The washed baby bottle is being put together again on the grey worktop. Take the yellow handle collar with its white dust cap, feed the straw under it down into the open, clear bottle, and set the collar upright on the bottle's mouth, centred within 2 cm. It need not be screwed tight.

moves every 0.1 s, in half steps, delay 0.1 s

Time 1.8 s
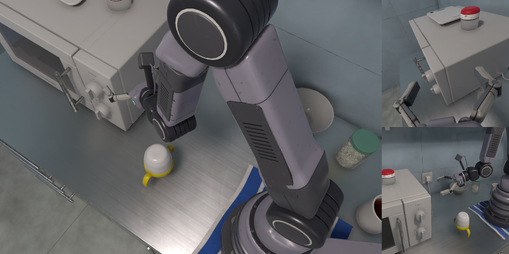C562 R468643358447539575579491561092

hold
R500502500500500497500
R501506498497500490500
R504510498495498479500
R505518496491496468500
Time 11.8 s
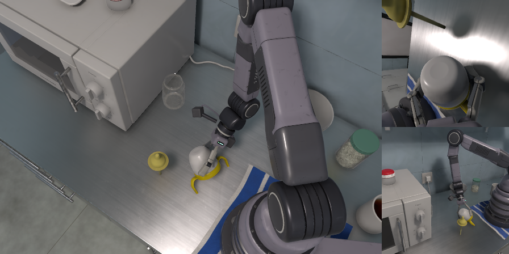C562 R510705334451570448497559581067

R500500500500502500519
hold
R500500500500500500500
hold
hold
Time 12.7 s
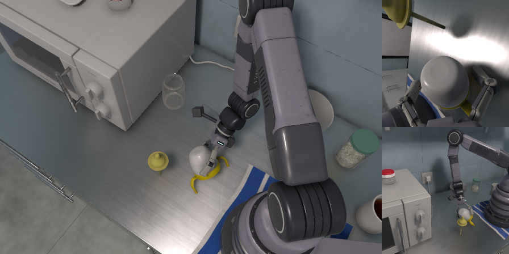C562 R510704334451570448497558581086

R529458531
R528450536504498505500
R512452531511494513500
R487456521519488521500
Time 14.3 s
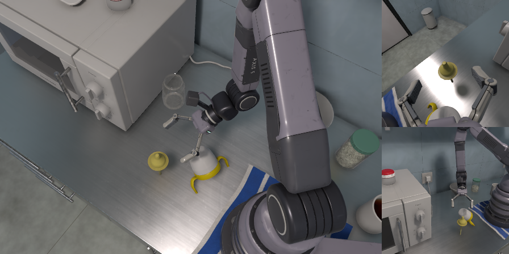C562 R493678335425555463456500590086

hold
hold
R491508496500500500460
R483516490500500500460
R470524483500500500460
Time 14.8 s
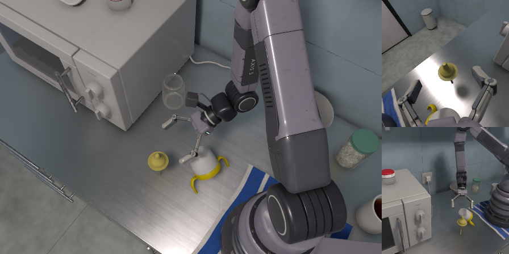C562 R491679334424554463456500590081

R464528481500500500460
R467524483500500500460
R476516489500500500460
R486508495
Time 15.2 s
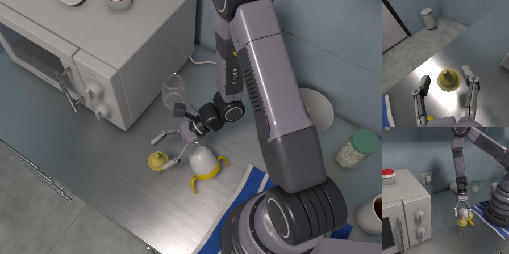C562 R485684331424554463456500590047

hold
hold
hold
R500500500500500500483
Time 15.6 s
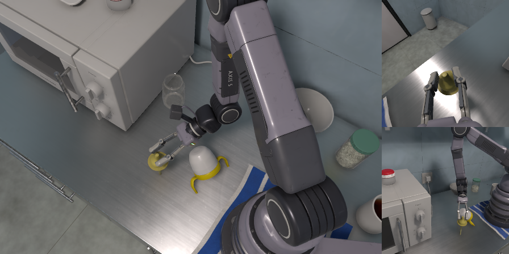C562 R484684331424554463456500590025

hold
hold
hold
hold
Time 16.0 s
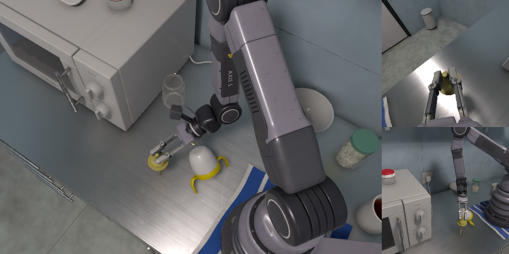C562 R484684331424554463456500590012

hold
R500498500500500500495
R500488500500500500504
R500474503
R501462516
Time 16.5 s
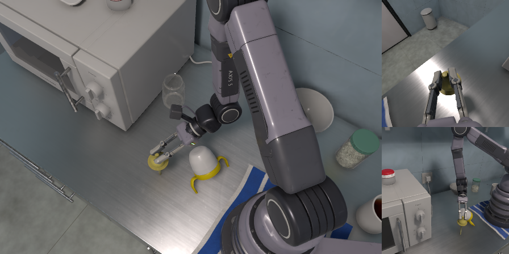C562 R484683331424554463456500590012

R501456533500502500500
R500454560
R501452586
R504448605
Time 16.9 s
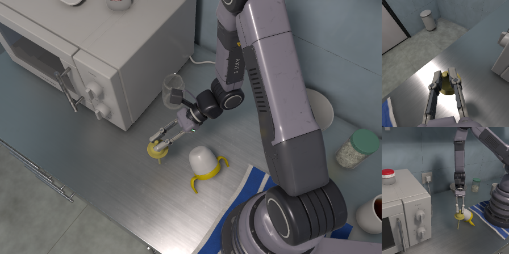C562 R484675338424554464457500590012

R507446612
R510444612500498500500
R512442611
R515440611500504500500
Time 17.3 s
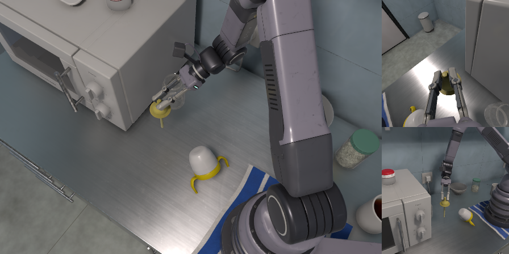C562 R486662363425555463456500590012

R519446606500512500500
R525464591499526502500
R527484572499540502500
R520500547500544500500
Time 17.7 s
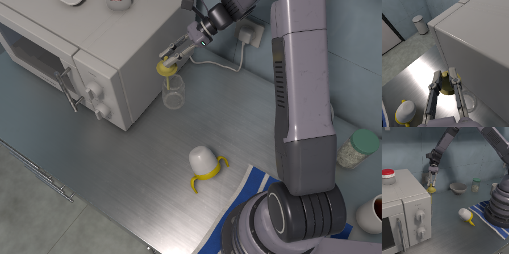C562 R489653382422554470464500593012

R510508527500540500500
R505510514500530500500
R504506505501518498500
R502502501501508498500
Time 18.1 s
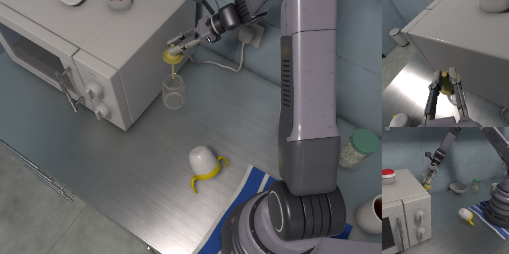C562 R492654389416554492491500600012

hold
hold
R498514499
R496532499
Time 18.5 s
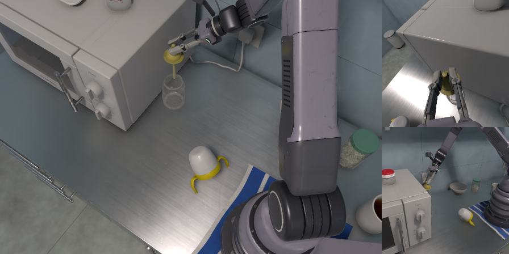C562 R492654389416555496495500600012

R494560501
R496580502
R498586499
R498578499
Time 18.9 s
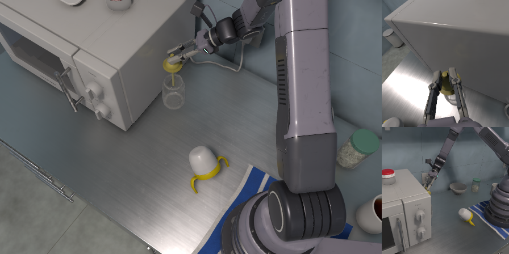C562 R491668389416555495494500600012

R500556500
R500532500
R502512501
R500504500
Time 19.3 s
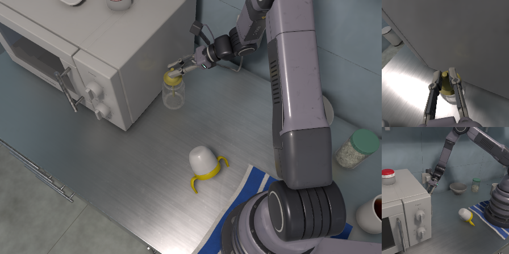C562 R491678389416555495495500600012

hold
hold
R502502501
R502506501
R502512501
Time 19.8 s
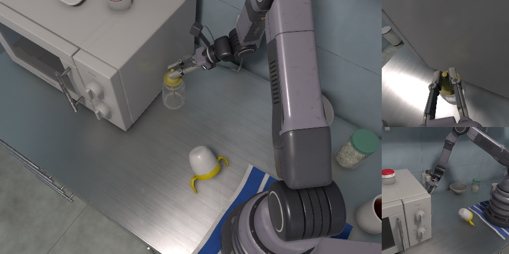C562 R491678389416555495495500600012

R500514500
R500510500
hold
hold
